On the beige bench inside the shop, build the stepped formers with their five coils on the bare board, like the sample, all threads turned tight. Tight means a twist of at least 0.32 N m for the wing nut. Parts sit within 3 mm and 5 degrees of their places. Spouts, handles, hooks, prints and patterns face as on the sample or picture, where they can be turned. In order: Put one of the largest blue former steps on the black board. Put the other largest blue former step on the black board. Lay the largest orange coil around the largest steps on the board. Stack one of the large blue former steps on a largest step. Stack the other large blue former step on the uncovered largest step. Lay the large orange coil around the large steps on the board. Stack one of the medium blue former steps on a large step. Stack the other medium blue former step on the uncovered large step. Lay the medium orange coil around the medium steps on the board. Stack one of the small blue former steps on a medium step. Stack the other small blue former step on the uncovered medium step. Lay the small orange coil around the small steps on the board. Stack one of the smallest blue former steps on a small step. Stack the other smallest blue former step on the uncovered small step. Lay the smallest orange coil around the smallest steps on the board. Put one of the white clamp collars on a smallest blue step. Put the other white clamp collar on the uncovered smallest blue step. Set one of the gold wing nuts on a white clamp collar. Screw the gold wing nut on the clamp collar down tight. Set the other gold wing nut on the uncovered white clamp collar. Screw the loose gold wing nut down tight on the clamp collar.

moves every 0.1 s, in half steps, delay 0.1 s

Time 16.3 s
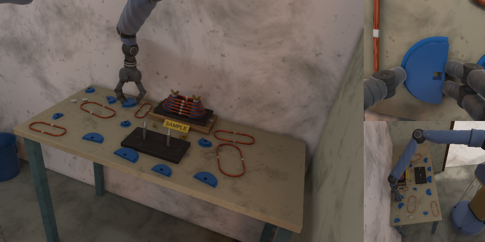C530 R450670581500600500401500516049t500464676i515536678m485536678e479521495

R496478488
R496468466
R499464442e538472469
R515458417
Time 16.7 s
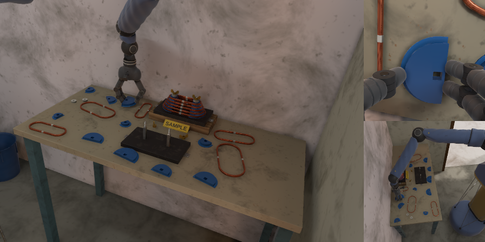C530 R450667577500600500401500517049t500464676i515536678m485536678e483518492

R532452402
R550452397
R559456398e576476412
R568460401498504501500e573476407
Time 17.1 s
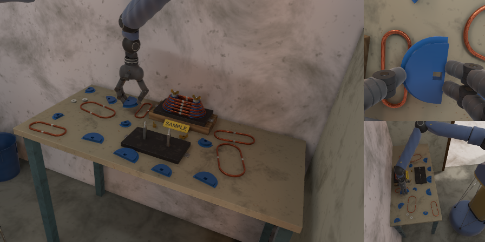C530 R457658558500600501401500517049t500464676i515536678m485536678e499510477

R570460402498508501500e566482406
R574460404497512499500
R574462404497512499500
R574462404498512501500
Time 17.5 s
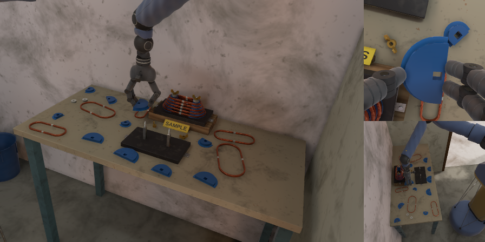C530 R472649536500600501402500522049t500464676i515536678m485536678e515505454

R574464404498514501500
R570468406497514499500e544520386
R565472414499512498500
R556480430499510498500
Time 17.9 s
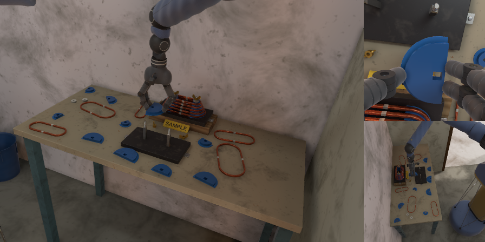C530 R488642516500600500405500532049t500464676i515536678m485536678e528507427

R543490444
R526500464497504499500
R514506479
R505504493
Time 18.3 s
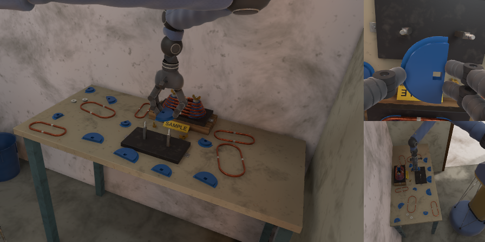C530 R498640503500600500407500537049t500464676i515536678m485536678e532510410

R501500497
hold
hold
R504498482
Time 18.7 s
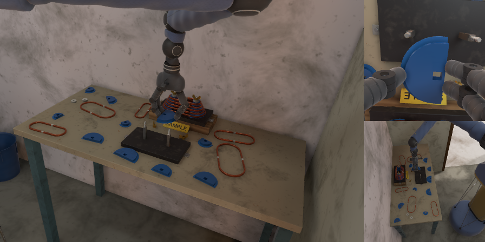C530 R500641502500600500407500537049t500464676i515536678m485536678e532510410

R512502462
R519504442500498500500
R524506433
R518514445
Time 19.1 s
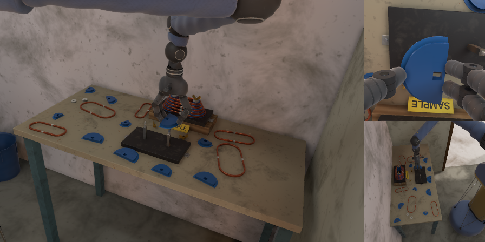C530 R503642493500600500407500536049t500464676i515536678m485536678e533512401

R511522465
R505526484
R500528496
R497528499
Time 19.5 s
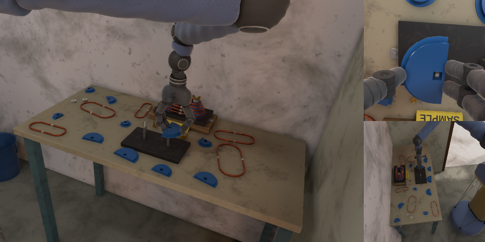C530 R506647487500600499407500536049t500464676i515536678m485535678e534515394

R496528497
R499534498
R499542498e497514515
R497546499
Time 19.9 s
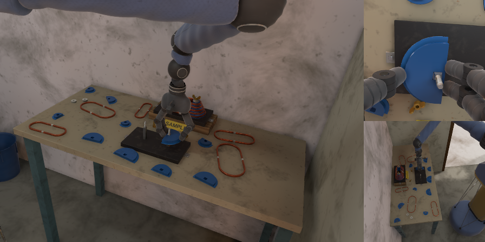C530 R506656487500600499407500536049t500464676i515536678m485536678e534515397

R497546499
R496532500
R496520500
hold
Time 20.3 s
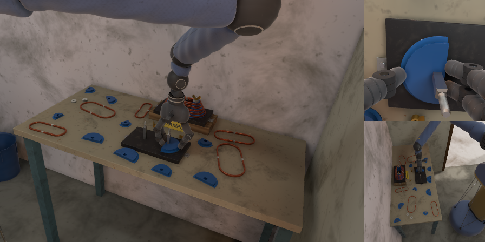C530 R506665487500600499407500536049t500464676i515535678m485535678e533518402

R497502499
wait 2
Rt500508498i500495499m500495499
R497500499t500501500i500499500m500500501
Rt500499500i500502500m500502500
R497494499t500498500i500503500m500503500
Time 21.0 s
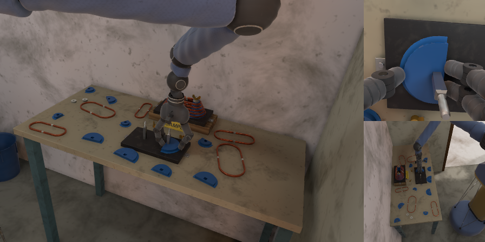C530 R506665487500600499407500536050t500462676i515535677m485535677e533518402

R499478498t500497500i500504500m500505500
R495456496t500492500i500508500m500508500
R485426492500504500500t500484500i500516500m500516500
R470406486500506500500t500482500i500519500m500518500
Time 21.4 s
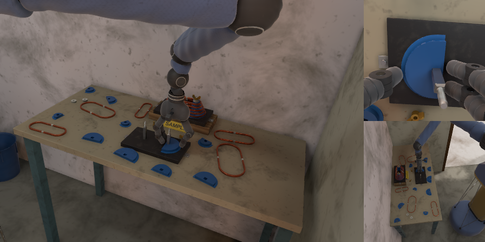C530 R505661487500600499407500536059t500458677i515540678m485540678e534517400

R449416480500506500500i500514500
R427440473500508500500m500507500
R400474465498510501500
R383504458498510501500
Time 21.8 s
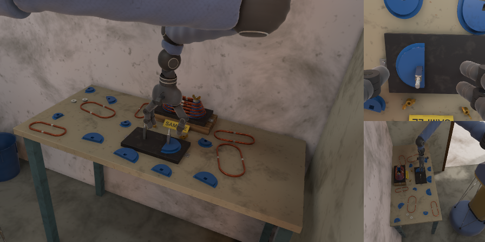C530 R497646484500600501408500540093t500441677i515557678m485556678e534516392

R380528457498510501500e497500545
R388542460500508500500e495502555
R412552467501508502500
R439554475499506503500
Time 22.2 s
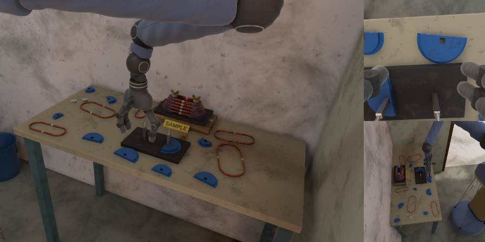C530 R470650474501600500412501547095t500440677i515558678m485558678e533516402

R469544485
R487530493
R496514497
hold
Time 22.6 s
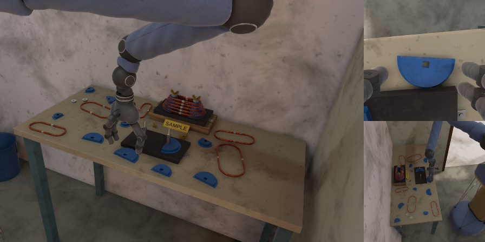C530 R462660471500600500413501550095t500440677i515558678m485558678e532519410

hold
hold
Rt500498501i500502501m500502501
Rt500490502i500510502m500510502
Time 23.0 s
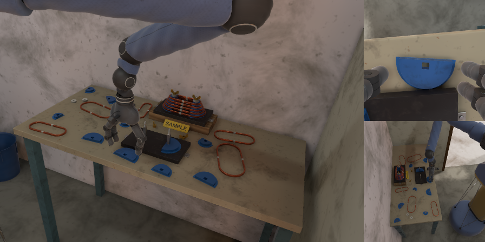C530 R462660471500600500413500550095t500440677i515558678m485558678e532519410

Rt500483503i500518502m500519502
Rt500475500i500526500m500527500
Rt500479498i500518499m500518499
Ri500513498m500513498
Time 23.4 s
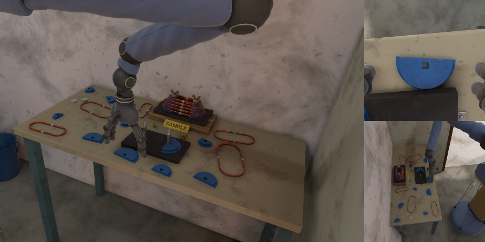C530 R462660471500600500413500550142t500417679i515582680m485583680e532519410

Rt500493499i500506499
Rt500497499
hold
R496492497t500509500i500491500m500491500
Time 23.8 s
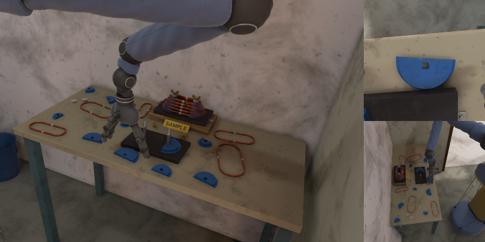C530 R462660471500600500413500550152t500408677i515591678m485591678e532519410

R495484496t500512500i500488500m500488500
Rt500511500i500489500m500489500
R496504497t500509499i500490499m500490499
R497512499t500507500i500489500m500489500
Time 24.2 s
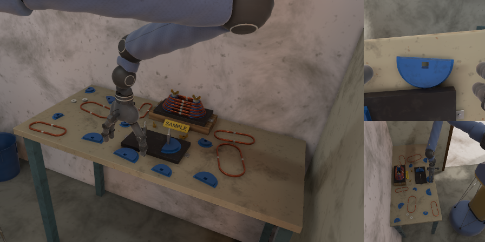C530 R462659471500600500413500550137t500419677i515579679m485579679e532519409

Rt500506500i500489500m500489500
Rt500506500i500489500m500488500
Rt500507500i500490500m500489500
Rt500507500i500496500m500496500
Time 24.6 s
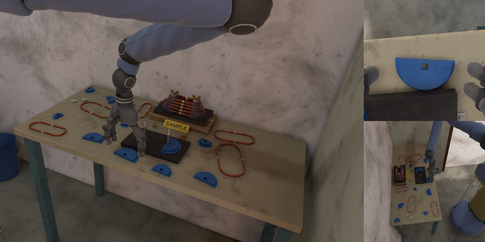C530 R462661471500600500413500550115t500428677i515565678m485565678e532520410

Rt500508500i500496500m500497500
Rt500503500i500499500m500499500
Ri500495500m500495500
Rt500501500i500499500m500499500
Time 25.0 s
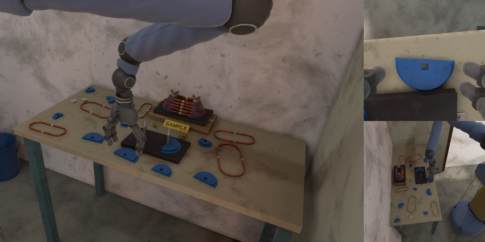C530 R462661471500600500413500550100t500436677i515559678m485559678e532520410

R496498497i500499500m500499500
R496508497t500508500i500495500m500495500
R499520498t500502500i500499500m500499500
R499530498t500506500i500497500m500497500
R499532498t500500499i500503500m500503500
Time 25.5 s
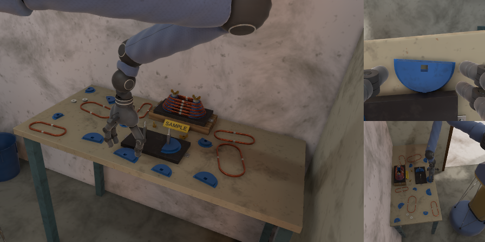C530 R462663471500600500413500550092t500441677i515555678m485555678e532520411

R499526498
R498516496t500498500
R496506497
R497500499502500499500
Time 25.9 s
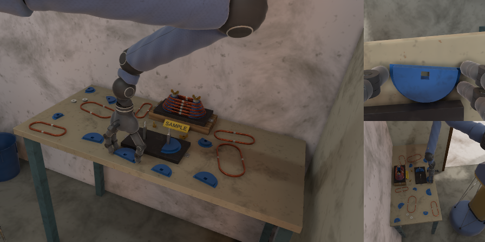C530 R462669471500600500413500550094t500441676i515558678m485558678e531522414

hold
hold
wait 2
Rt500506500i500495500m500495500
hold
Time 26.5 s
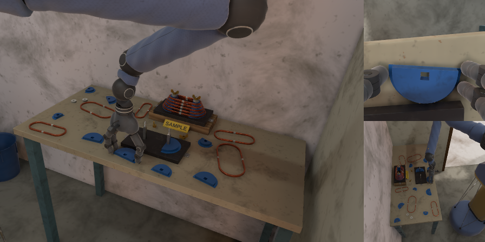C530 R462670471500600500413500550095t500440677i515558678m485558678e531522414

hold
Rt500504500i500495500m500495500
Rt500504500i500495500m500495500
Rt500499500i500500499m500500499
Rt500504500i500497500m500497500
Rt500511499i500493500m500493500
Rt500516499i500489500m500489500
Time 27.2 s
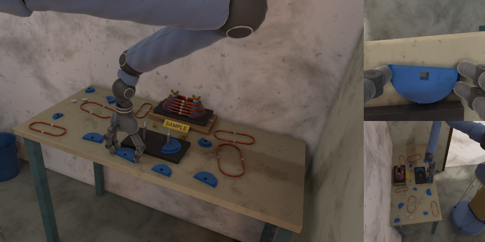C530 R462670471500600500413500550085t500445677i515553678m485552678e531522414

hold
R499488498t500515498i500487499m500488499
R499468498500498500500m500487499
R497448499500482500500
R499430503500448500500
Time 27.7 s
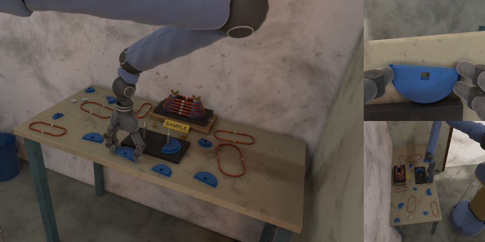C530 R462667471500600500413500549081t500448677i515552678m485551678e531522412

R502420508499422498500
R506420515499412498500
R509426525499410498500e504480486
R512434536499410498500e500480500
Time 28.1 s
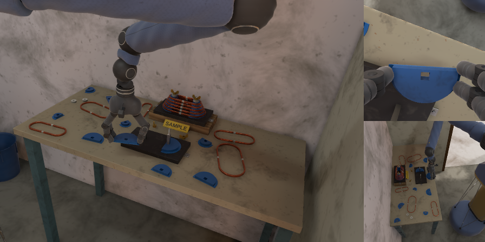C530 R462653472500600501400500508081t500448677i515552678m485551678e533518406

R518446547499410498500e498484510
R521462557499412498500
R524476562499414498500
R525486564501418497500
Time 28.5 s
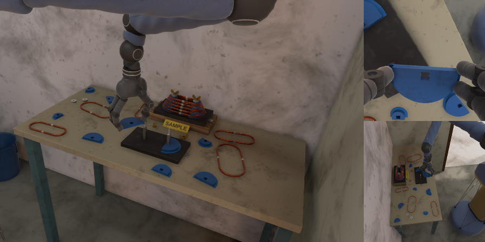C530 R467640483500600500423500436081t500448677i515552678m485551678e532514408

R523496556501432497500
R512508536502462499500
R504514516502486499500
Re499498507
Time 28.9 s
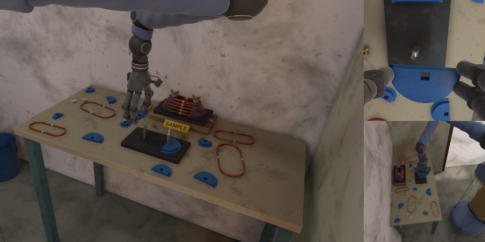C530 R472640495500600500462500408081t500448677i515552678m485551678e531514415

R499498498
hold
hold
R510502502
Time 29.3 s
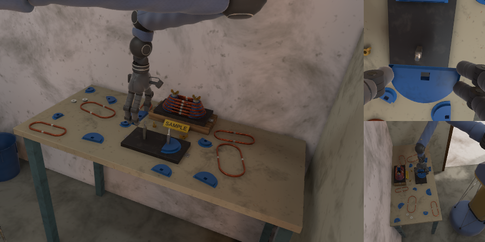C530 R472641496500600500463500407081t500448677i515552678m485551678e531513416

R522508507
R522518507
R513528502
R504528500
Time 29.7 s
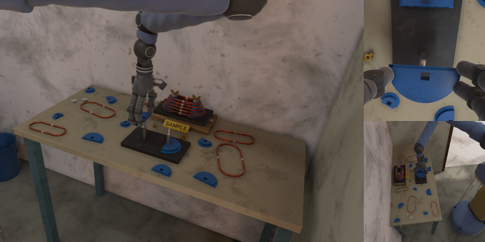C530 R476644497500600500463500407081t500448677i515552678m485551678e531514416

R500526500
R499524498
R498526496
R498536496
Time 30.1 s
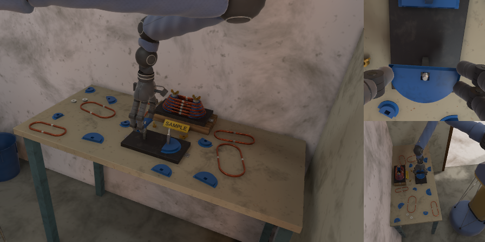C530 R477650498500600500463500407081t500448677i515552678m485551678e530516418

R498544496e494508519
R497546499
R497540499
R499530498
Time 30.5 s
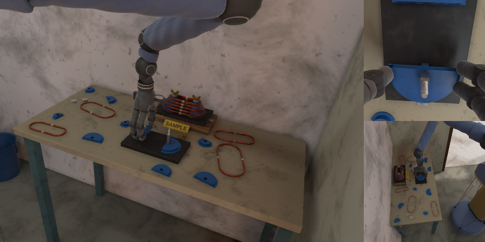C530 R477660498500600500463500407081t500447676i515551678m485551678e529518422

R498516496
R498506496
hold
hold
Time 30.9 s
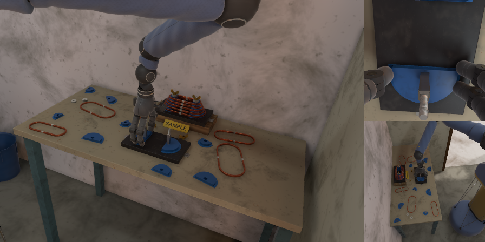C530 R477665497500600500463500407081t500447676i515551678m485551678e529519423

R497496499t500508500i500494500m500494500
Rt500501500i500500501m500500501
R497494499t500499500i500502500m500502500
Rt500497500i500502500m500503500
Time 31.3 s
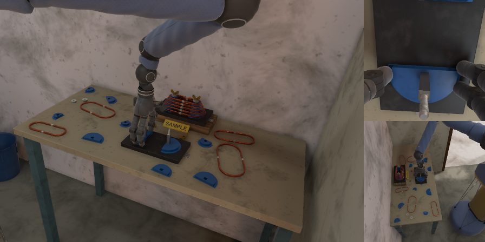C530 R477665497500600500463500407083t500446677i515553679m485552679e529519423

Rt500496500i500503500m500503500
Rt500493500i500507500m500507500
Ri500506500
R499496498t500497500
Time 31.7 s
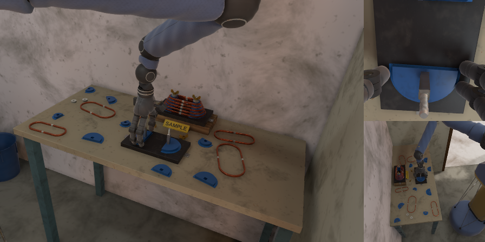C530 R477665497500600500463500407094t500441677i515558679m485557679e529519423

hold
hold
R497478499t500510500i500492500m500493500
R499458498t500514499i500489499m500489499
R506430494500508500500i500489500m500489500
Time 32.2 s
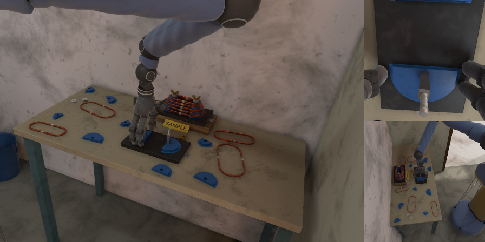C530 R477664497500600500463500407098t500439677i515560678m485559679e529519422

R518410491500516500500t500510493i500488492m500488493
R536406488500526500500t500510489i500488488m500488488
R556420482498532501500t500512484i500487483m500487483
R580446476498536501500t500511488i500489489m500489488
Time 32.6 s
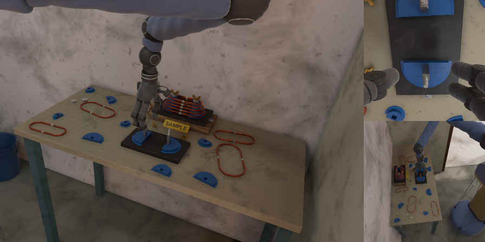C530 R480648497500600501456501410065t500456672i515543674m485544674e532515411

R600474472499540498500i500490494m500490494
R614500467499542498500t500503498i500490498m500490498
R616518466500542500500t500502500i500488500m500488500
R616530466500542500500t500503501i500495500m500495500
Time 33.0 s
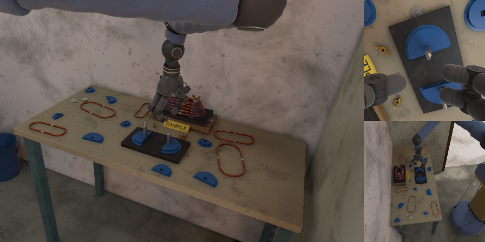C530 R500639492500600501432501427038t500468658i515529660m485529660e534515395

R616534466499544498500t500505501i500495500m500495500
R615534469499544498500t500506500
R616536468501542497500
R615536469502542499500t500505500
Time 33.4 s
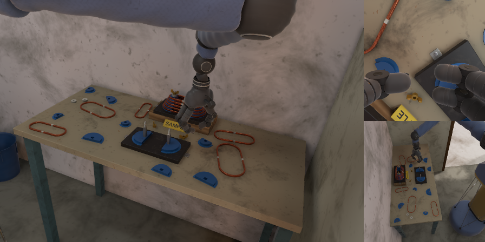C530 R529648484499600500410499457024t500473659i515520660m485520660e534516386

R612536468502544499500t500504500
R608538468501542497500t500501499i500499499m500498499
R600538470501536497500t500502498i500497499m500496499
R581536478501526497500t500501500i500499500m500499500
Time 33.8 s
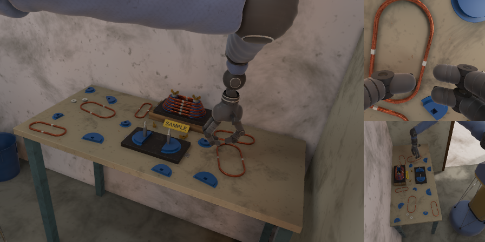C530 R555657477499600500401499488019t500478659i515519660m485519660e534517384

R559532483501516497500t500503499i500498499m500499499
R535526488t500501501i500501501m500502501
R517518493
R503508496
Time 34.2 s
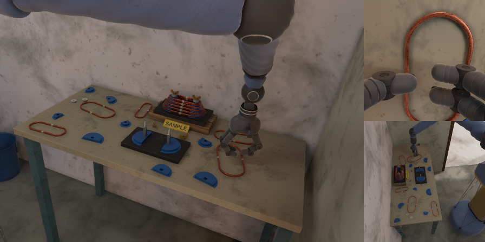C530 R569665473500600500400500502015t500480658i515517659m485517659e534518388

Ri500501500
hold
hold
hold
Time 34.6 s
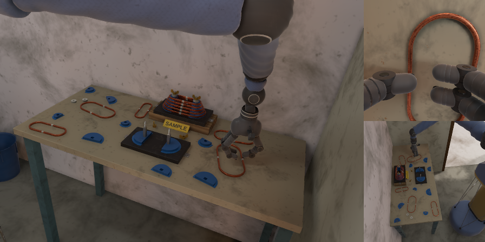C530 R570666473500600500400500502017t500480659i515519660m485519660e534518388

hold
R497496499
hold
R497496499
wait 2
R509504509
R521514518
